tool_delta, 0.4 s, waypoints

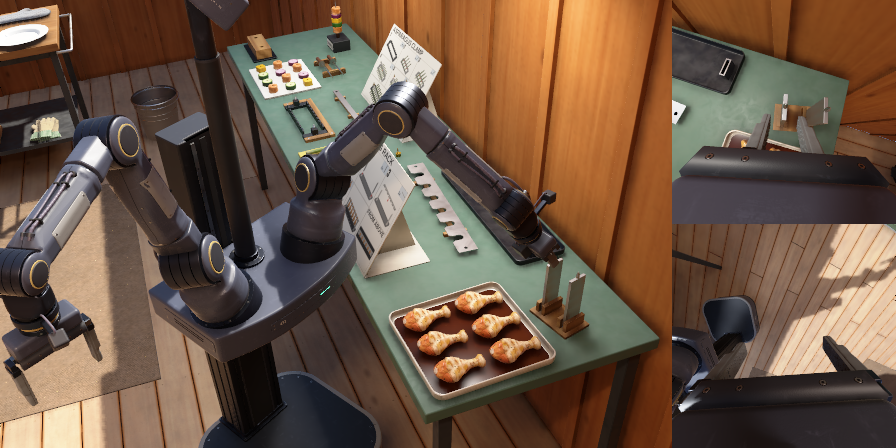R -519 850 781, 0 100 0, -68 0 -73, 110. L 403 1058 1254, 47 84 28, 51 0 -86, 38. Base. Camera 1247, -5 59 80, 100 8 0

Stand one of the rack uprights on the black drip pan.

R500500500 L499502569500500500500 B500500500
